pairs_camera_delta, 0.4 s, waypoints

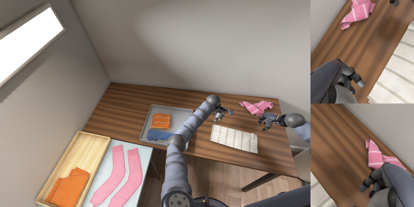R 651 139 933, 4 69 72, 2 -73 69, 17, tips 15 24 124, 15 69 125, 6 43 74, -10 40 66, -22 39 59. L 407 112 994, 0 80 59, -77 38 -52, 23, tips 15 -21 125, 15 -73 126, 6 -44 74, -10 -40 66, -21 -39 59. Base. Camera 972, -14 -61 -78

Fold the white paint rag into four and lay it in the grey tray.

R: position x=+28 y=-14 z=-5 rotation rx=+11.7 ry=-2.0 rz=-3.5 grip=+1 thumb thumb_x=+0 thumb_y=+0 thumb_z=+0 index index_x=+1 index_y=+0 index_z=+0 middle middle_x=+0 middle_y=+0 middle_z=-1 ring ring_x=+0 ring_y=+0 ring_z=+0 little little_x=+1 little_y=+0 little_z=+0 | L: position x=+13 y=+12 z=-28 rotation rx=+5.8 ry=+11.6 rz=+8.4 grip=+4 thumb thumb_x=+0 thumb_y=+3 thumb_z=+0 index index_x=+0 index_y=-2 index_z=+0 middle middle_x=+0 middle_y=+0 middle_z=+0 ring ring_x=+0 ring_y=+0 ring_z=+0 little little_x=+0 little_y=+0 little_z=+0 | base forward=+0 left=+0 turn_left=+0.0
